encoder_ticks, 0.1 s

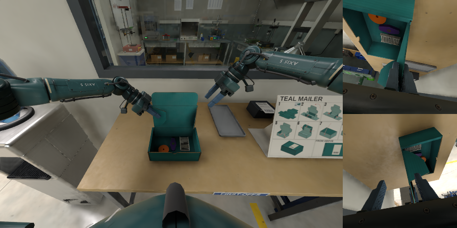R joints 105 40 -105 74 -49 72 -61, 557 -158 242, 0 53 -85, -100 1 0, 60. L joints 100 37 -114 82 -35 50 -71, 533 78 168, -1 -71 -71, 100 -1 0, 7. Torso joints 448. Base. Head 2 40. Camera 114 2 526, 77 2 -64, 3 -100 0
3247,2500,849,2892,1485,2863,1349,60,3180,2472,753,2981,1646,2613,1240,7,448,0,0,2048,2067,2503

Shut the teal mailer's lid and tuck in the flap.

3285,2374,814,2795,1443,2916,1393,60,3181,2472,753,2981,1645,2613,1241,4,448,0,0,2048,2067,2502
